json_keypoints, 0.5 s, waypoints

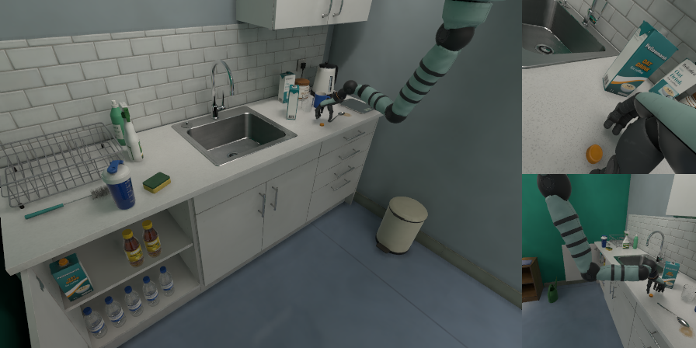R 525 -43 959, -1 0 -100, 96 26 -1, 58, tips 15 9 124, 24 83 126, 5 82 125, -14 82 122, -36 83 109. Base. Camera -411 1238 1654, 61 -53 -59, -63 -78 5
{"arm": {"points": [526.2, -43.2, 1079.1, 487.0, -52.9, 959.6, 562.3, -32.3, 958.7], "thumb": [15.3, 9.2, 124.4], "index": [23.7, 82.6, 125.7], "middle": [5.0, 82.0, 125.3], "ring": [-13.9, 82.4, 121.8], "little": [-35.5, 82.7, 109.5]}, "base": [0.0, 0.0, 0.000]}

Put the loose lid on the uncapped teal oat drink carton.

{"arm": {"points": [525.4, -43.5, 1068.1, 493.2, -52.3, 948.2, 556.8, -35.1, 948.0], "thumb": [15.4, 14.4, 124.4], "index": [23.6, 78.8, 125.7], "middle": [5.0, 78.8, 125.4], "ring": [-14.2, 79.7, 121.8], "little": [-34.9, 80.6, 109.6]}}
